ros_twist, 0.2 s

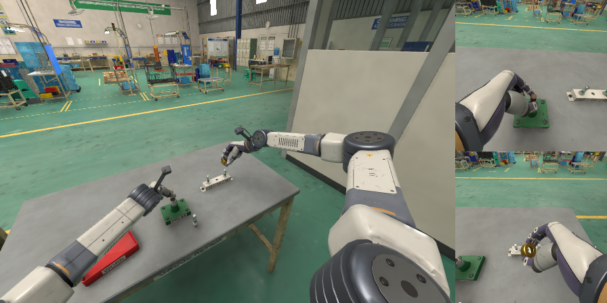R 618 -506 187, 26 51 -82, 89 -45 0, 28, tips 16 25 124, 24 68 125, 6 68 125, -10 43 56, -22 42 50. L 667 -245 119, 8 -62 -78, -99 -13 0, 3, tips 15 -33 125, 16 -60 126, 6 -44 75, -10 -40 66, -22 -39 60. Base. Camera 117 -60 645, 63 -58 -52, -67 -74 0

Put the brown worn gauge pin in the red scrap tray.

right_twist: {linear: {x: 0.000, y: 0.000, z: 0.000}, angular: {x: 0.00, y: 0.00, z: 0.00}}
right_gripper: {position: 0.014}
right_thumb: {thumb_x: 0.000, thumb_y: 0.000, thumb_z: 0.000}
right_index: {index_x: 0.000, index_y: 0.000, index_z: 0.000}
right_middle: {middle_x: 0.000, middle_y: 0.000, middle_z: 0.000}
right_ring: {ring_x: 0.000, ring_y: 0.000, ring_z: 0.000}
right_little: {little_x: 0.000, little_y: 0.000, little_z: 0.000}
left_twist: {linear: {x: 0.000, y: 0.000, z: 0.000}, angular: {x: 0.00, y: 0.00, z: 0.00}}
left_gripper: {position: 0.000}
left_thumb: {thumb_x: 0.008, thumb_y: -0.048, thumb_z: -0.021}
left_index: {index_x: 0.011, index_y: 0.060, index_z: -0.026}
left_middle: {middle_x: 0.000, middle_y: 0.000, middle_z: -0.015}
left_ring: {ring_x: 0.000, ring_y: 0.000, ring_z: -0.012}
left_little: {little_x: 0.004, little_y: 0.000, little_z: -0.016}
cmd_vel: {linear: {x: 0.000, y: 0.000}, angular: {z: 0.00}}
